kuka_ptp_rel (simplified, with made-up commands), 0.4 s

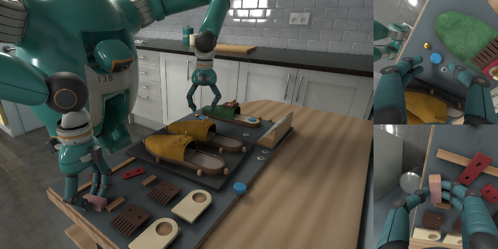R joints 78 78 -89 118 -99 64 132, 383 -291 833, 1 0 -100, -29 96 0, 17, tips 0 -18 145, 12 17 146, -12 17 146. L joints 106 73 -116 130 -96 55 106, 338 232 867, -1 -1 -100, 86 51 -1, 50, tips 0 34 145, 12 -33 146, -12 -33 146. Torso joints 476. Base. Camera 778 -489 1192, -53 73 -43, 81 58 0

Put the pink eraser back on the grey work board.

R: GRIP(26.4)
R: SET_thumb({thumb_x 0.0, thumb_y -10.7, thumb_z 2.7})
R: SET_index({index_x 0.0, index_y 11.4, index_z 2.4})
R: SET_middle({middle_x 0.0, middle_y 11.4, middle_z 2.4})
L: GRIP(50.0)
